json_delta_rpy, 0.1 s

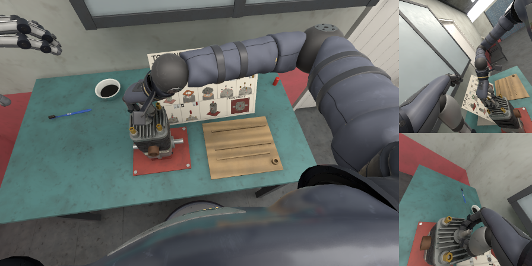R 439 55 261, 1 0 -100, 63 78 0, 11, tips 13 31 124, 25 59 126, 7 56 125, -10 43 56, -22 42 51. L 420 201 481, 11 -41 -90, -23 87 -43, 96, tips 15 23 117, 21 -116 117, 4 -117 119, -12 -118 115, -28 -114 94. Base. Head -16 63. Camera 111 -17 731, 43 -12 -89, -27 -96 0

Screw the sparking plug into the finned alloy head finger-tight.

{"right": {"position": {"x": 2.9, "y": -2.0, "z": -1.1}, "rotation": {"roll": -0.1, "pitch": -0.3, "yaw": -0.2}, "grip": 0.00, "index": {"index_x": -1.3, "index_y": -3.5, "index_z": -2.0}}}
